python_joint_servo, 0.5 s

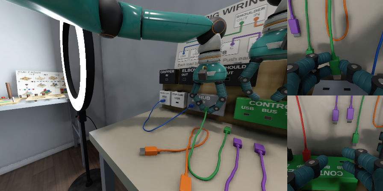R joints 124 65 -86 102 99 -83 -12, 534 -160 134, 11 -2 -99, 25 97 1, 20, tips 0 -19 145, 12 18 147, -12 18 147. L joints 121 33 -84 76 96 -78 -45, 565 -41 78, 10 -7 -99, 41 91 -2, 9, tips 0 13 145, 12 -14 146, -12 -12 146. Torso joints 390. Base. Head 23 9. Camera 182 36 172, 91 39 -16, 39 -92 0
right.servo_j([2.163, 1.142, -1.508, 1.781, 1.733, -1.451, -0.217])
right.gripper.move(0.020)
right.move_thumb(0.000, -0.019, 0.145)
right.move_index(0.012, 0.018, 0.147)
right.move_middle(-0.012, 0.018, 0.147)
left.servo_j([2.115, 0.573, -1.475, 1.326, 1.679, -1.369, -0.785])
left.gripper.move(0.009)
left.move_thumb(0.000, 0.013, 0.145)
left.move_index(0.012, -0.014, 0.146)
left.move_middle(-0.012, -0.012, 0.146)
torso.move(0.390)
base.move(0.000, 0.000, 0.000)
head.move(0.401, 0.161)

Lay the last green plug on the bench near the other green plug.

right.servo_j([2.161, 0.941, -1.539, 1.629, 1.710, -1.414, -0.164])
right.move_middle(-0.012, 0.018, 0.146)
left.servo_j([2.126, 0.792, -1.442, 1.562, 1.702, -1.408, -0.760])
left.gripper.move(0.000)
left.move_thumb(0.000, -0.006, 0.136)
left.move_index(0.012, 0.001, 0.140)
left.move_middle(-0.012, 0.004, 0.139)
torso.move(0.387)
head.move(0.400, 0.161)
